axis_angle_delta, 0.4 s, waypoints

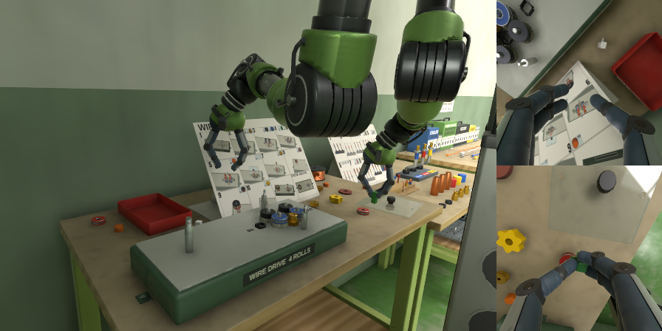R 178 -337 69, -1 0 -100, -98 -20 1, 4, tips 0 -11 145, 12 6 146, -12 13 147. L 460 23 171, 1 0 -100, 88 47 0, 29, tips 0 23 145, 12 -22 146, -12 -23 146. Base. Camera -65 609 360, 59 -77 -24, -79 -62 3

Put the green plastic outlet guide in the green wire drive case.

right position: 8.0 -3.5 3.9; rotation: 0.02 -0.01 1.00 19.8; gripper: 0.0; thumb: 0.0 0.6 -0.3; index: 0.0 -0.2 -0.1; middle: 0.0 -0.8 -0.3
left position: 0.3 2.9 -2.8; rotation: -0.01 0.01 1.00 19.8; gripper: 2.9; thumb: 0.0 0.0 0.0; index: 0.0 0.0 0.0; middle: 0.0 0.1 0.0
